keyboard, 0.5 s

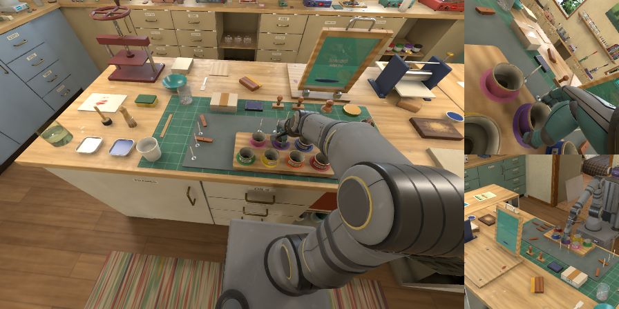R 193 513 443, 6 100 0, -3 0 100, 52, tips 13 7 104, 18 71 105, 3 72 105. Base. Head 6 54. Camera 572, 0 81 58, 100 0 0

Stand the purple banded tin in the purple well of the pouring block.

> d1 f1 w1 j2 x1 thumb 0 -6 0 index 0 2 0
